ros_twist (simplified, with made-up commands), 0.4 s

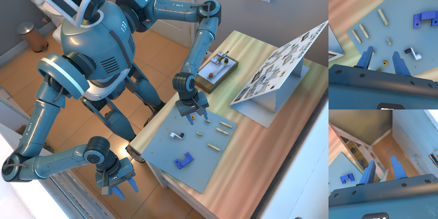R 434 -380 160, 41 -19 -89, -49 -87 -4, 41. L 481 -2 112, 30 -1 -95, -65 -74 -20, 50. Base. Camera 676 -365 894, -37 36 -86, 82 57 -12

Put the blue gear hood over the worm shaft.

right_twist: {linear: {x: 0.000, y: 0.000, z: 0.000}, angular: {x: 0.00, y: 0.00, z: 0.00}}
right_gripper: {position: 0.041}
left_twist: {linear: {x: 0.048, y: -0.265, z: -0.054}, angular: {x: -0.46, y: -0.10, z: 0.52}}
left_gripper: {position: 0.050}
cmd_vel: {linear: {x: 0.000, y: 0.000}, angular: {z: 0.000}}
